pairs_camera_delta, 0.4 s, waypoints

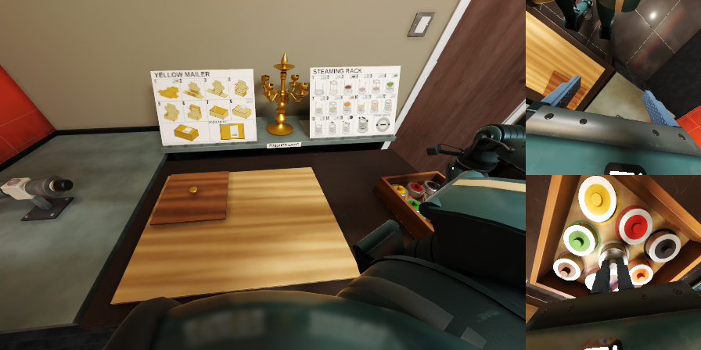R 544 70 544, -1 74 67, 60 -53 60, 14. L -320 50 47, 0 74 67, -87 34 -37, 110. Base. Head -30 42. Camera 488, 0 -74 -67

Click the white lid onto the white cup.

R: position x=+0 y=+17 z=+16 rotation rx=+0.0 ry=+0.0 rz=+0.0 grip=-14 | L: position x=+0 y=+0 z=+0 | base forward=+0 left=+0 turn_left=+0.0 | head pan=+0.1 tilt=+0.0
